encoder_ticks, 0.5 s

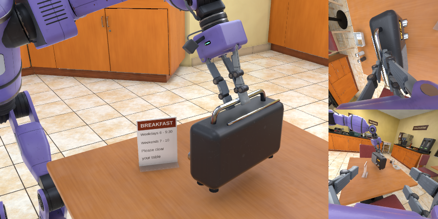R joints 47 60 10 131 -82 48 -15, 542 -72 319, 41 90 -15, 91 -42 -2, 128. L joints -42 127 75 74 -83 62 -62, 730 459 232, 45 9 -89, -87 -17 -46, 11. Torso joints 312. Camera 1328 -63 553, -80 44 -41, 49 87 -3
2585,2736,2162,3538,1118,2589,1872,128,1566,3497,2899,2893,1099,2753,1340,11,312

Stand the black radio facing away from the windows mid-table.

2581,2735,2167,3540,1121,2590,1870,128,1480,3523,2942,2840,1165,2692,1165,0,313
